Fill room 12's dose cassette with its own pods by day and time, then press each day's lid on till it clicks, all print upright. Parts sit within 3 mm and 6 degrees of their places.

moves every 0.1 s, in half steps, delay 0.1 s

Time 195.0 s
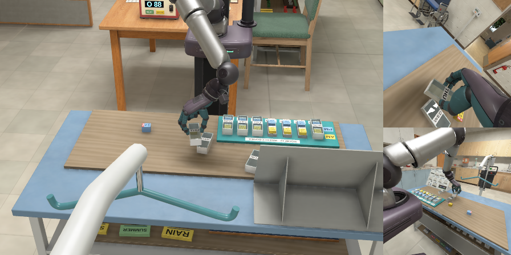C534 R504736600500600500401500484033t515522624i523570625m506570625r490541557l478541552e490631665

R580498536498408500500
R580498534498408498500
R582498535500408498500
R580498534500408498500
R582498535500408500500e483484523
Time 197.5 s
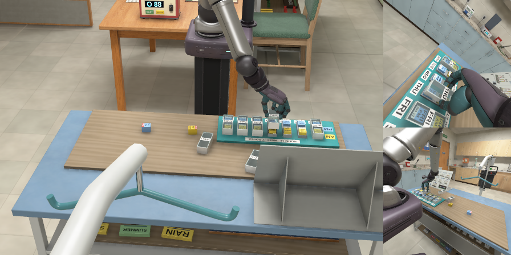C534 R577740630501600501599500490033t515522624i523570625m506570625r490542556l478541551e515617669

hold
hold
hold
R497510503500498500500t502534488m500483494r500501499
R494524507502498500500
R494532507
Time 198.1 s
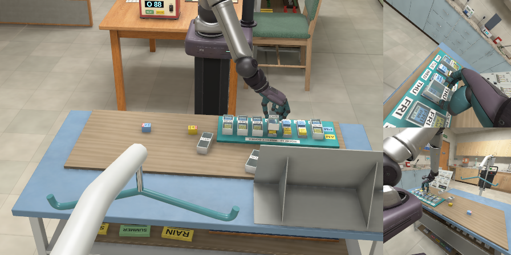C534 R577741630501600501599499490033t515522624i523570625m506570625r490542556l478541551e515618668

R495532505
R497528503
R500526502
R500518502
hold
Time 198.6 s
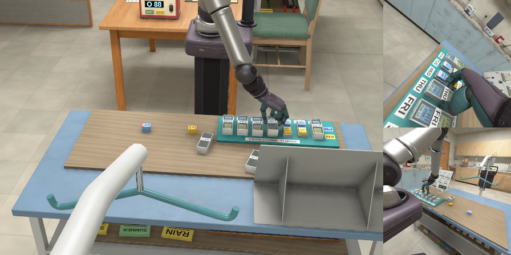C534 R577747630500600502600500490033t514523624i523570625m506571625r490543556l478541551e514623664

R498502502
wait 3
R498500502t503526492i499486496m499486495
Rt501509498i500495499m500495499
R500500502t500499500i500501500m500501500
R500496502t500497500i500503500m500503500
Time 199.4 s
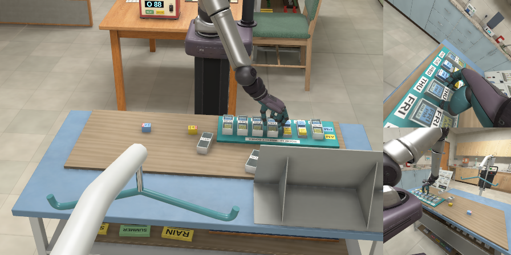C534 R577749630501600502600500490034t515522624i524571625m506571625r490543556l478541551e513624664

R500486502t499496500i500505500m500505500
R500474502t500499500i500502500m500502500
R494462501t500493500i500507500m500507500r500499502l500499501
R486454499t500494500i500505500m500505500r500498504l500499503
R467456493500502500500t500496500e496466528
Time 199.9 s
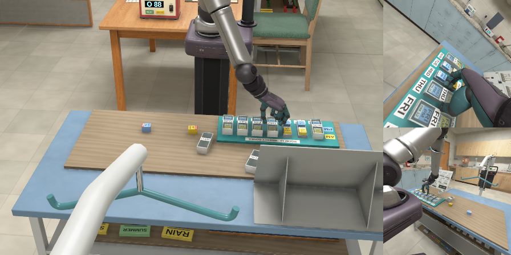C534 R577745630500600501600500490044t514517624i524576625m506576626r490543556l478541551e514622665

R446462484500504500500r500499506l501499505e484472525
R419476476500506500500t501500500r500499505e467484517
R397488467500508500500r500500504l500500503e454494512
R378496460498510500500r500500502l500500502e447502509
R368500458498510500500r500500502l500500502e445506508
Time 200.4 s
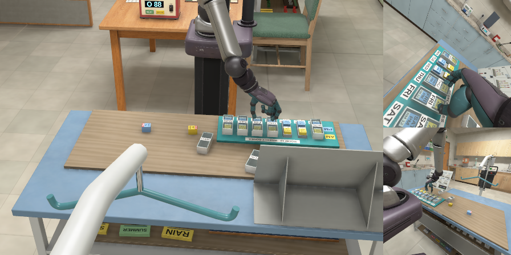C534 R565739626500600501599500488052t515513624i524580625m506580626r490540564l478540557e509616670

R364500457498510500500
R364502457500510500500
R364508457500510500500r500500501l501499501
R364514459500510500500
R371520461500510500500
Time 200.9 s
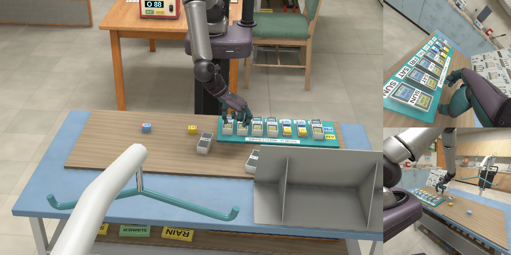C534 R537739616501600501598499480052t515513624i524580625m506580626r490540566l479539559e497619671

R383522465500508500500e459536489
R408524471500508502500
R435522479
R463522490
R482518496
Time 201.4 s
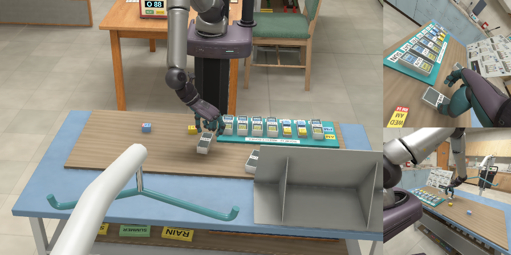C534 R514744609501600501597500474052t515513624i524580625m506580626r490540566l479539560e489626670

R494514501
R498510500
hold
R502502502
hold
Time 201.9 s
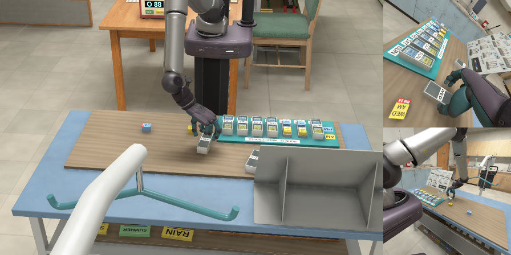C534 R512747608500600500597500474052t515513624i524580625m506580626r490540566l479539560e488628668

hold
hold
R501512504
R501526504498502500500t500505500i500495500m500494500
R501530504
R499522504t500505500i500495500m500494500
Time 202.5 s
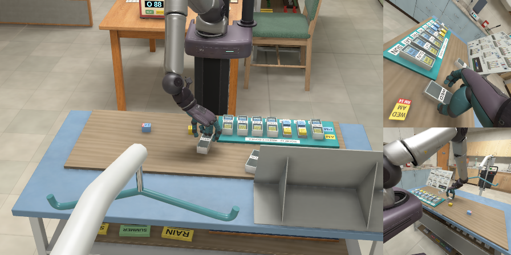C534 R512749609500600500596500474050t515514624i524579625m506579626r490540566l479539560e487629668

Rt500504500i500495500m500494500
R500504502t500504500i500495500m500494500
Rt500504500i500495500m500494500
Rt500499500i500495500m500500499
Rt500505499i500497499m500496498
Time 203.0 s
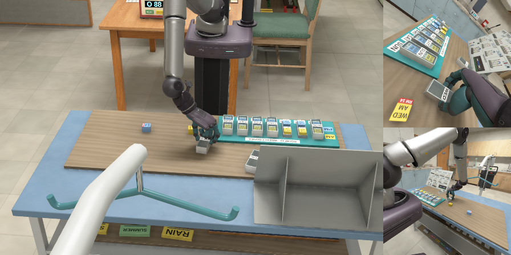C534 R512752609500600500596500473036t515519624i524571626m506570626r490540566l479539560e486631667

R500498502t501520496i499492498m500490497r500500497l500500498
R500486502t503533491i498486496m499484495
R500470502t503536488i498484495m499483493r500500497l501500497
R505454503t503536488i498482495m499481493r500500497l501501497
R513442507
R532438511500498500500r500500497l500500498
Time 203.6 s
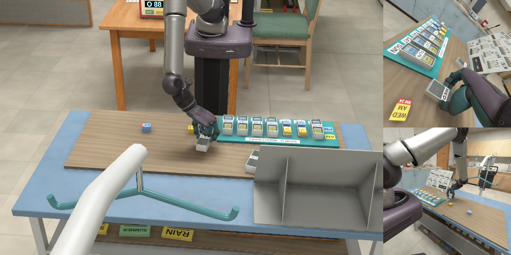C534 R512748609500600500596500473033t515521624i524569625m506569625r490540563l479539557e487629669

R554438514500496500500r500500497l500500498
R583450523500494500500
R604464528500492500500t503536487r500501497l500501498e551462509
R624480534500492500500e557472503
R634490534500492500500e558480497
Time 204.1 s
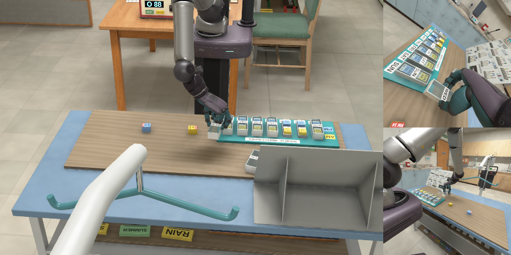C534 R525737612500600499597500476033t515521624i524569625m507569626r491540559l479540553e493619673

R637494537500492500500r499501499l500501499e557486494
R639496537500492498500e558490490
R639496539500490498500
R639498537500492500500r500501499l500501499
R639498537500492500500
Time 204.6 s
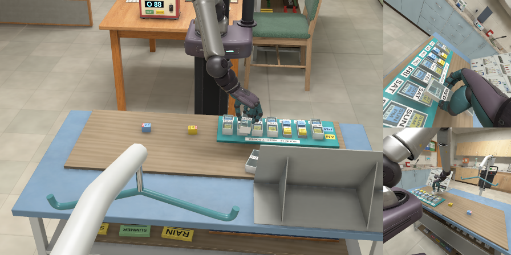C534 R554736619501600500598499482033t515521624i524569625m507569626r490542557l478541552e506615672

R637498537500492500500
R629500537500492500500
R618502533500492498500
R592508527
R565514519498496500500
